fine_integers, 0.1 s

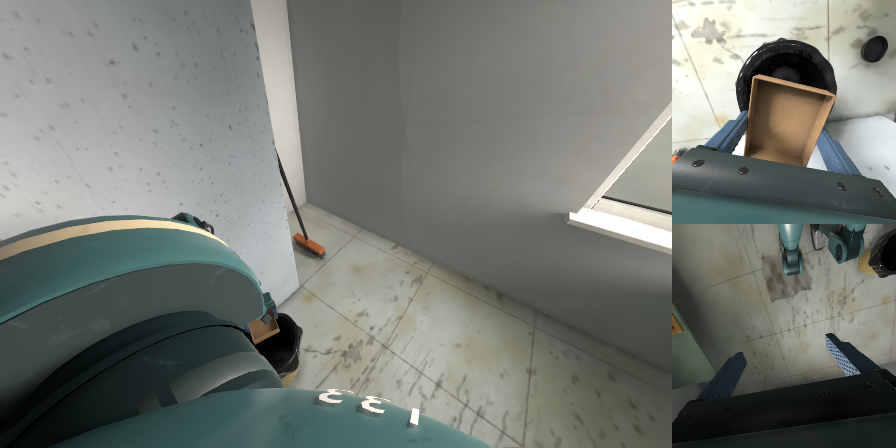R 346 -232 982, 0 0 -100, 0 100 0, 110. L 225 531 424, 0 0 -100, -95 32 0, 90. Base. Head 41 39. Camera 94 56 1216, 58 51 -63, 66 -75 0
34633,-23158,98178,-3,31412,12,11000,22521,53103,42386,18249,-25541,31,9015,0,0,0,7191,6809

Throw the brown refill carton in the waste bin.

34612,-23171,98178,-3,31418,-4,11000,22537,53181,38277,18277,-25567,-1,8555,-27,-1,0,7182,6808
